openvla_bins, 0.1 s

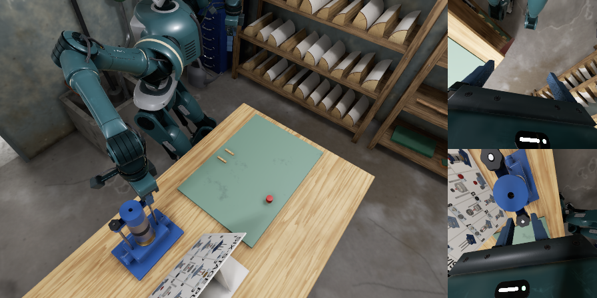R -213 124 750, -2 61 79, -66 -60 44, 35. L 33 -468 1196, -2 61 79, 16 -78 60, 110. Base. Camera 937, 2 -61 -79

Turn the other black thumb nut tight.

128 128 128 128 118 114 81 128 128 128 128 128 128 255 128 128 128
